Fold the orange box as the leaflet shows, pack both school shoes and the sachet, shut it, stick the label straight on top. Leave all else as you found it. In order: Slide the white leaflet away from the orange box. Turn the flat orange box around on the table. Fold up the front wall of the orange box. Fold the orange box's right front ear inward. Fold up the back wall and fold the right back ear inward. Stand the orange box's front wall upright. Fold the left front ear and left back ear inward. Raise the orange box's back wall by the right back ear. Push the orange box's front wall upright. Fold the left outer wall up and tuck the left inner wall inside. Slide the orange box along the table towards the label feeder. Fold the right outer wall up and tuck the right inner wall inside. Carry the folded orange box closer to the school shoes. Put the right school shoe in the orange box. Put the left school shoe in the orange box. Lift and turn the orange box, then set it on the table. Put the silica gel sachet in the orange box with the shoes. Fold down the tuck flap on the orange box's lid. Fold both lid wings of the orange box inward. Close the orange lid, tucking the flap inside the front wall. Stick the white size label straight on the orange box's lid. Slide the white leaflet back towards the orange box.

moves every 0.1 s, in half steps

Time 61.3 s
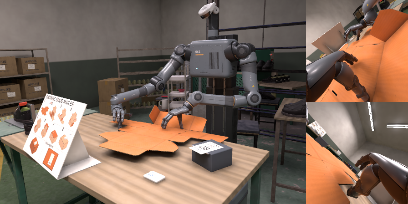C511 R447597582503560420519421441071t517503624i528591625m506591624r483591621e505557681 L525609592478597494594522524096t517513621i529394623m506393625r482393621e646575612

Lt501505498
Lt500505498
Lt500505498
Lt500505498
Lt500505498
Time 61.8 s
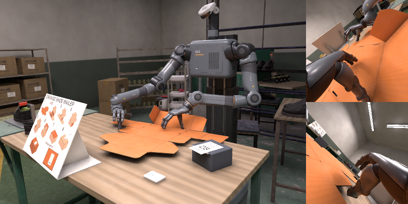C511 R447597582503560420519421441071t517503624i528591625m506591624r483591621e505557681 L525609592478597494594522524096t517518619i529394623m506393625r482393621e646575612

Lt499504498
hold
hold
L503506500499500504500
L503506500498500509500
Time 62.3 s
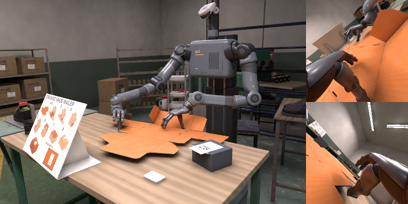C511 R447597582503560420519421441071t517503624i528591625m506591624r483591621e505557681 L525609592476597494594524524096t517521618i529394623m506393625r482393621e646575612

hold
Lt499501499
L501504498499500502500
hold
hold
